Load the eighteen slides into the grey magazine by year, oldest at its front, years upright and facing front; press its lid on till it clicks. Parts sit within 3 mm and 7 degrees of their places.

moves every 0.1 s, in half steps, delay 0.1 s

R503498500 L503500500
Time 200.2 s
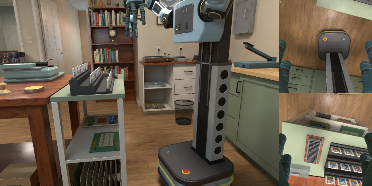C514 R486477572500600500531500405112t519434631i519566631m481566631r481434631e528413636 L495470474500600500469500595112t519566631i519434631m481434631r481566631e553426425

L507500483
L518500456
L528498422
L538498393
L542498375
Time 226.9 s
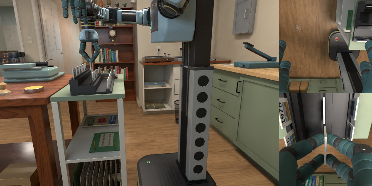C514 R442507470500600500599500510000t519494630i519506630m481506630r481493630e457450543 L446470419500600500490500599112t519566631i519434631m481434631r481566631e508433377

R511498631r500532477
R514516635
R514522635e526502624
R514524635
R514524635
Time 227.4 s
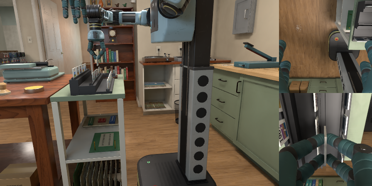C514 R444507498499600499599501510000t519494630i519506630m481506630r481493630e458448571 L446470419500600500490500599112t519566631i519434631m481434631r481566631e508433377

R514524635
R514524635
R514524635
R514524635
R514524635
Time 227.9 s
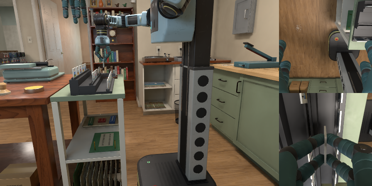C514 R446512527500600499599500510000t519494630i519506630m481506630r481493630e471451597 L446470419500600500490500599112t519566631i519434631m481434631r481566631e508433377

R514524635
R514524635
R514524635
R512524633
R512524628
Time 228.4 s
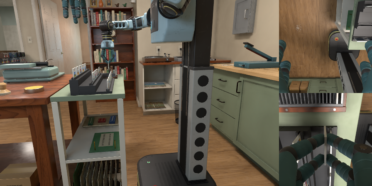C514 R448517557500600499599500510000t519494630i519506630m481506630r481493630e494453616 L446470419500600500490500599112t519566631i519434631m481434631r481566631e508433377

R512520608
R510514581
R506508547
hold
hold
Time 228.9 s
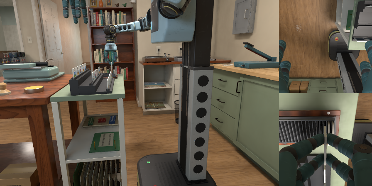C514 R450521576500600499599500510000t519494630i519506630m481506630r481493630e510454621 L446469419500600500490500599112t519566631i519434631m481434631r481566631e507433377

hold
hold
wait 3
R502498496
hold
hold
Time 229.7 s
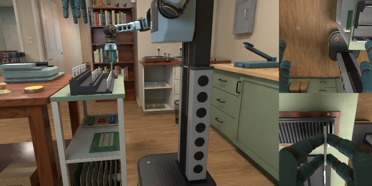C514 R450521576500600500599500510000t519494630i519506630m481506630r481493630e510454621 L446470419500600500490500599112t519566631i519434631m481434631r481566631e507433377

hold
R502520499500498497500
R502540499499496496500
R502546499
R503538500
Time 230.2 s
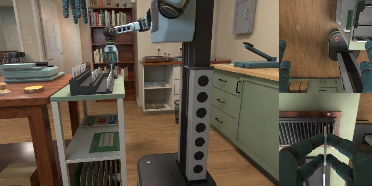C514 R450525576502600500599498512000t519494630i519506630m481506630r481493630e509454621 L446470419500600500490500599112t519566631i519434631m481434631r481566631e507433377

R503526500
R503516500
R503508500
hold
hold
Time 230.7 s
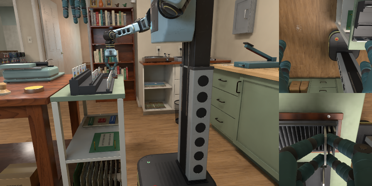C514 R450530576502600500599498512000t519494630i519506630m481506630r481493630e508455621 L446470419500600500490500599112t519566631i519434631m481434631r481566631e507433377

hold
R502500499t500515492i500474483m500475484r500526484
Rt500505498i500491496m500491496r500509496
Rt500499500i500501500m500501500r500499500
R502496499t500497500i500503500m500503500r500497500
R498480494t500495500i500505500m500505500r500495500
R494460485t500493500i500508500m500508500r500493500
R480446461501502502500t500494501
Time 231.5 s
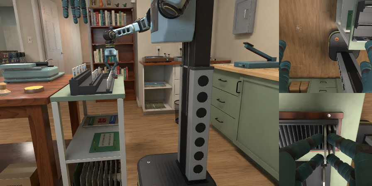C514 R450529575502600499599498512005t519489630i519511631m481510631r481489630e508455621 L446470419500600500490500599112t519566631i519434631m481434631r481566631e507433377

R467444435i500504500e437488480 Le498498501
R456454416e415486469
R450466408501500502500e405486459
R450478401500502503500e404492450
R451488402e408494445
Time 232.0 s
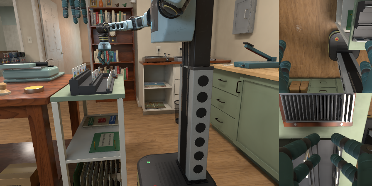C514 R441519559501600501599499511015t519484631i519516631m481516631r481484631e494453616 L446470419500600500490500599112t519566631i519434631m481434631r481566631e507433377

R461504420
R473516443500500503500
R485516469
hold
hold
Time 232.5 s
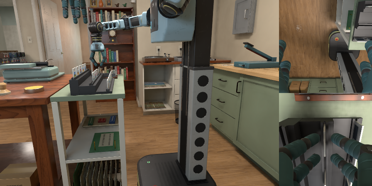C514 R434520545500600501599500511015t519484631i519516631m481516631r481484631e479453606 L446470419500600500490500599112t519566631i519434631m481434631r481566631e508433377

hold
hold
hold
hold
hold
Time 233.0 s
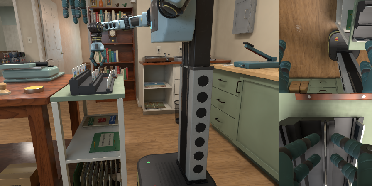C514 R433520545500600500599500511015t519484631i519516631m481516631r481484631e479453606 L446470419500600500490500599112t519566631i519434631m481434631r481566631e508433377

hold
R503518500t500504500i500496500m500495500r500504500
R503534500
R503534500t500505500i500496500m500495500
R501520502t500505500i500496500m500495500r500504500
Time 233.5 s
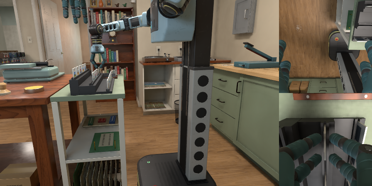C514 R434524545500600500599500511009t519488631i519513631m481512631r481487631e479454605 L446470419500600500490500599112t519566631i519434631m481434631r481566631e508433377

Rt500505500i500496500m500495500r500504500
R503496500t500505500i500496500m500495500r500504500
R503470500t500505500i500496500m500495500r500504500
R505446504t500499500i500495500m500500499r500504500
R515444529i500501500m500500499r500504500
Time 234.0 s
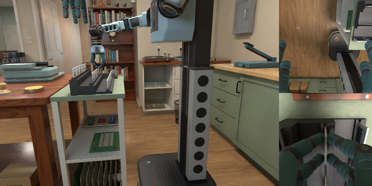C514 R434523545500600500599500511000t519493632i519509631m481508632r481491631e479454605 L446470419500600500490500599112t519566631i519434631m481434631r481566631e508433377

R528458558t500510495i500486493m500485493r500513494
R541484583t500521490i500475485m500471484r500524486
R549504598t500526484i500466475m500463473r500532476
R551518604t500524485m500465474
R549522602
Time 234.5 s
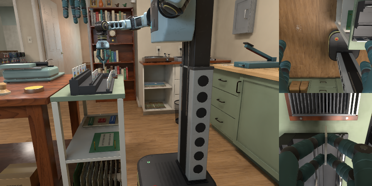C514 R441517560499600500599501511000t519495630i519507631m481506631r481494630e491453614 L446470419500600500490500599112t519566631i519434631m481434631r481566631e508433377

R542518585t500523486
R534514562
R519508533
hold
R502500503
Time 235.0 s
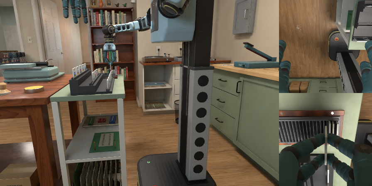C514 R448521576500600500599500511000t519495630i519507631m481506631r481494630e508454621 L446469419500600500490500599112t519566631i519434631m481434631r481566631e508433377

hold
hold
R503518500499498498500
R502538499499496498500
R502544499499496498500
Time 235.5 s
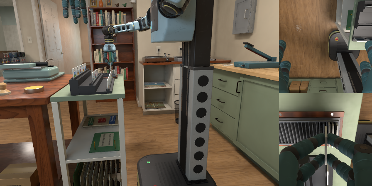C514 R448523576501600500599499511000t519495630i519507631m481506631r481494630e508454621 L446470419500600500490500599112t519566631i519434631m481434631r481566631e508433377

R502538499
R503526500
R503518500
hold
hold
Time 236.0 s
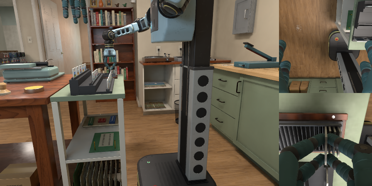C514 R448530576501600499599499513000t519495630i519507631m481506631r481494630e507455620 L446470419500600500490500599112t519566631i519434631m481434631r481566631e508433377

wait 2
R502500499t500512494i500481490m500481490r500518490
Rt500499500i500499500m500501500r500501500
Rt500498500i500502500m500502500r500498500
R500498497t500496500i500504500m500504500r500496500
R496486483t500492499i500508499m500508499r500492499
R488474462t500491500i500508500r500492500
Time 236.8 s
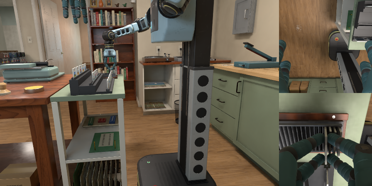C514 R448530576501600499599499513002t519492631i519510631m481509631r481491631e506455620 L446470419500600500490500599112t519566631i519434631m481434631r481566631e508433377

R478464430t500494500i500505500m500505500r500495500
R470462404i500501500e418494470
R464464389e401488457
R462464383500502500500
R462466383
